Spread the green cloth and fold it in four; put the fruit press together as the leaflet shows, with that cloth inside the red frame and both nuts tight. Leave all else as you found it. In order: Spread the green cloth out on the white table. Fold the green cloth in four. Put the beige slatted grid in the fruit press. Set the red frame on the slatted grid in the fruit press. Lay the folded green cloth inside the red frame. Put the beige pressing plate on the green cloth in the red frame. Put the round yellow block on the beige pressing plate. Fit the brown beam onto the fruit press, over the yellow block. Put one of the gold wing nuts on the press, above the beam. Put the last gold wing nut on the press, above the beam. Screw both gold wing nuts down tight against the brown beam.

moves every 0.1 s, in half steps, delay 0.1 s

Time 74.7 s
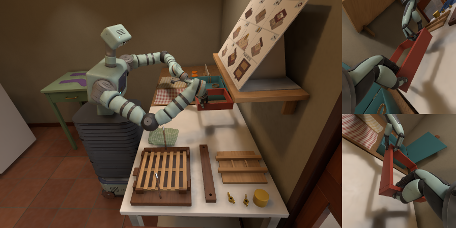C533 R537633476504600506550493586005t509530604i517544605m503553604e465624430 L531633518529594482420534549004t517470603i517450605m506457604e480597610

R432406479t511532482 L433404476e500436486
R423414476501502502500 L425412472
R425424476 L425424472500502500500
R432434479 L431434474
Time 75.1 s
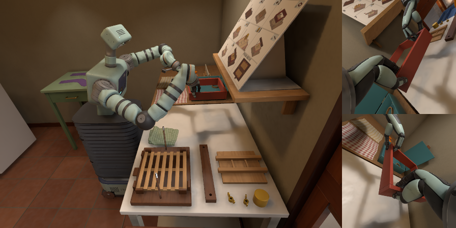C533 R523613471505600506551493586005t509530604i517544605m503553604e461614419 L517613513529594482420534549004t516470603i517451605m506457604e480582608

R447450486t512533482e480476475 L446450481
R463466492 L462464487
R482480498 L481480494
L492492498t494471485i499522489
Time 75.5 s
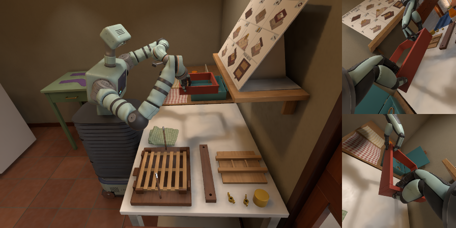C533 R512603466504600506551493586005t509530604i517544605m503553604e456608411 L506603509528594482420534550004t516470604i517451605m506457604e479573604

R498496504
Rt513533481i499480489
hold
L494494499 B499495500
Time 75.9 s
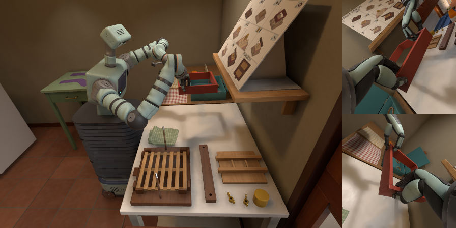C533 R511602466504600506551493586006t510530604i517544605m503553604e455607411 L506602509528594482420533549005t516471604i519450605m506457604e479573603

B497487500
Lt493470484i497521489 B495477501
B492468501
B490460500
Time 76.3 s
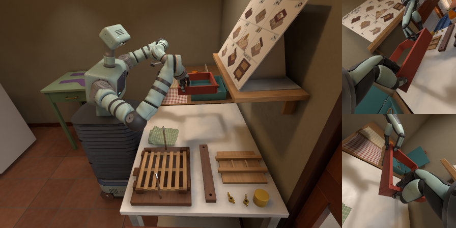C533 R510602462503600506550493586006t510530604i517544605m503553604e454607406 L504602505528594482420533549005t516471604i519450605m506457604e477572598

B489453500
R496496501 Li497521490 B488446501
B486441501
B485438500
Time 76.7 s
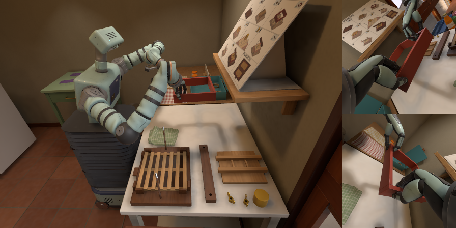C533 R504602441504600506550493586006t510530604i517544605m503553604e448607385 L498602484528594482419533549005t516471604i519450605m507457604e471572578

Rt514534480 Lt493471484i499523488 B485436500
B485435501
B485435501
Li498522489 B485438501
